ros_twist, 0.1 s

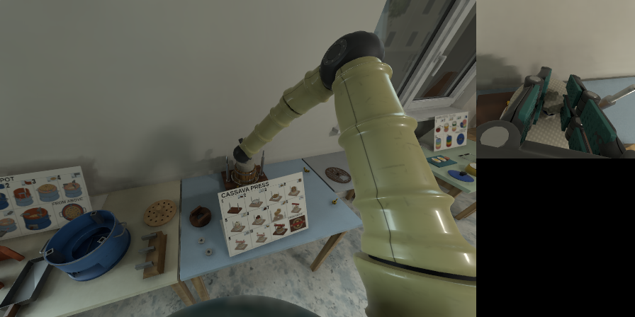R 908 -170 221, 78 -23 -59, -28 -96 0, 24. Base. Camera 137 -13 778, 79 -11 -60, -14 -99 0

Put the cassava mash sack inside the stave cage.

twist: {linear: {x: -0.007, y: 0.005, z: -0.110}, angular: {x: 0.00, y: 0.00, z: 0.00}}
gripper: {position: 0.000}
cmd_vel: {linear: {x: 0.000, y: 0.000}, angular: {z: 0.00}}
